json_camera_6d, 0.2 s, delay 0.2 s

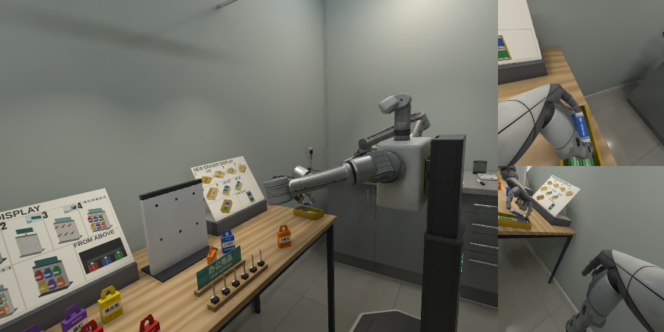R 676 70 1816, -10 99 5, -98 -11 18, 61, tips 10 -2 134, 16 104 135, 7 47 80, -11 43 71. L 329 200 1481, 64 70 33, 64 -24 -73, 40, tips 12 -13 134, 16 -91 135, 7 -48 68, -12 -47 60. Base. Camera 553, -7 -98 -17
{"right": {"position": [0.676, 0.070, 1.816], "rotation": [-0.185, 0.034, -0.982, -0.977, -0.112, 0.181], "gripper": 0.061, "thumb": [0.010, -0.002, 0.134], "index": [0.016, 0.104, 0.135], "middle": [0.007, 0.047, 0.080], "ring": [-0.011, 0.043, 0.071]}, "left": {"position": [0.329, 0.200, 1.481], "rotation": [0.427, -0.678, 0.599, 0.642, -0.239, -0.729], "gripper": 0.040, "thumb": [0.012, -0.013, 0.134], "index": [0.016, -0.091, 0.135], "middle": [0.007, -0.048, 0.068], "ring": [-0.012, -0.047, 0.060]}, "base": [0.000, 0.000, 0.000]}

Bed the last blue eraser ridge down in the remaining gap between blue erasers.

{"right": {"position": [0.676, 0.070, 1.817], "rotation": [-0.185, 0.035, -0.982, -0.977, -0.112, 0.181], "gripper": 0.061, "thumb": [0.010, -0.002, 0.134], "index": [0.016, 0.104, 0.136], "middle": [0.007, 0.047, 0.080], "ring": [-0.011, 0.043, 0.071]}, "left": {"position": [0.331, 0.216, 1.483], "rotation": [0.427, -0.677, 0.600, 0.638, -0.244, -0.730], "gripper": 0.025, "thumb": [0.013, -0.025, 0.133], "index": [0.016, -0.081, 0.136], "middle": [0.007, -0.048, 0.068], "ring": [-0.012, -0.047, 0.060]}, "base": [0.000, 0.000, 0.000]}
